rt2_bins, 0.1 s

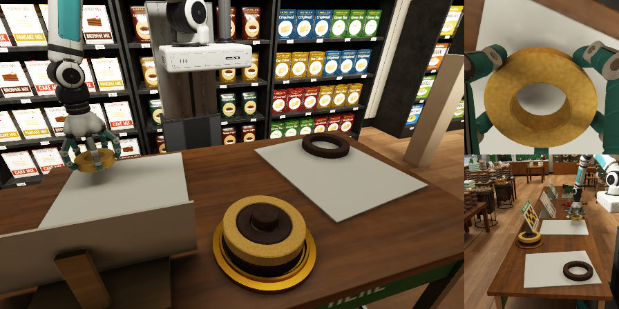R 268 -384 78, 0 0 -100, 62 78 0, 111, tips 0 -66 147, 60 -20 147, 37 50 147, -37 50 147, -59 -20 147. Base. Camera 1014 -206 431, -82 32 -48, 37 93 -1

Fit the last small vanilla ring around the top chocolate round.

0 139 142 134 128 128 128 100 128 128 128 128 128 128 128 128 128 128 128 128 128 128 128 128 128 128
